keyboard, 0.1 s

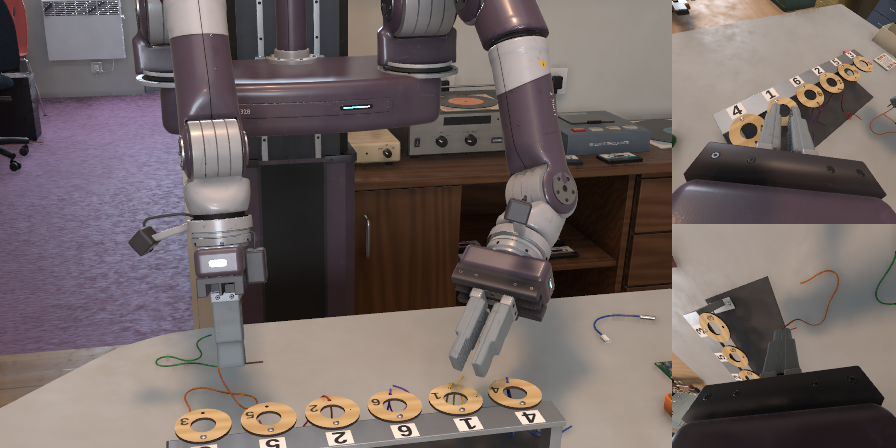R -116 439 765, 7 96 -28, -4 28 96, 0. L 136 414 716, -45 55 -71, -84 0 53, 14. Base. Camera 1303, 0 35 94, 100 0 0

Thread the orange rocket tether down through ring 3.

R> a4 r5 s4 k4 q6 j2
